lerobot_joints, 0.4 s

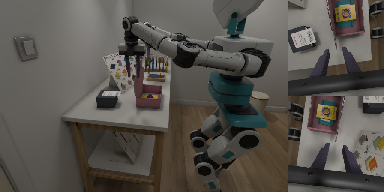R joints 94 29 -70 55 -83 102 -61, 593 -197 1017, 0 31 -95, 100 0 0, 40. L joints 98 19 -71 52 -90 106 -55, 594 151 1030, 0 -16 -99, -100 0 0, 40. Torso joints 309. Base. Camera 407 957 1289, 14 -89 -42, -99 -16 1
{"right_j1.pos": 94.4, "right_j2.pos": 29.2, "right_j3.pos": -69.7, "right_j4.pos": 54.9, "right_j5.pos": -83.4, "right_j6.pos": 102.5, "right_j7.pos": -60.5, "right_grip.pos": 32, "left_j1.pos": 97.6, "left_j2.pos": 19.1, "left_j3.pos": -70.8, "left_j4.pos": 51.7, "left_j5.pos": -90.1, "left_j6.pos": 106.3, "left_j7.pos": -55.4, "left_grip.pos": 32, "t1.pos": 308.6, "forward.pos": 0.0, "left.pos": 0.0, "turn_left.pos": 0.0}

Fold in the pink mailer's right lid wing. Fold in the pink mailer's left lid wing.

{"right_j1.pos": 90.7, "right_j2.pos": 29.8, "right_j3.pos": -70.3, "right_j4.pos": 58.3, "right_j5.pos": -84.2, "right_j6.pos": 98.8, "right_j7.pos": -59.2, "right_grip.pos": 32, "left_j1.pos": 93.6, "left_j2.pos": 20.5, "left_j3.pos": -71.5, "left_j4.pos": 56.1, "left_j5.pos": -90.9, "left_j6.pos": 102.8, "left_j7.pos": -53.4, "left_grip.pos": 32, "t1.pos": 308.6, "forward.pos": 0.2, "left.pos": -0.1, "turn_left.pos": 0.0}
